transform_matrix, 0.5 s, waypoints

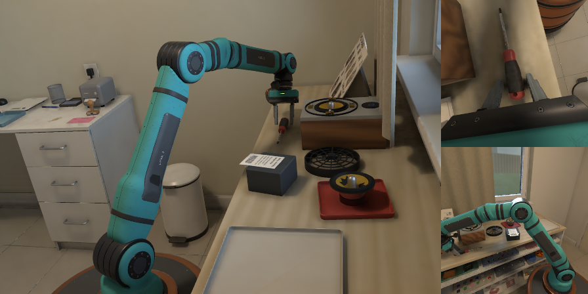R 410 715 25, 1 -43 -90, -100 -3 0, 49. Camera 740 -870 641, -33 86 -39, 94 30 -13
matrix: 0.026 -1.000 0.014 0.410 -0.905 -0.030 -0.425 0.715 0.426 -0.001 -0.905 0.025; gripper: 0.049

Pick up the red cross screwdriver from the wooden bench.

matrix: 0.027 -1.000 0.014 0.410 -0.905 -0.030 -0.424 0.715 0.424 -0.001 -0.906 0.016; gripper: 0.044
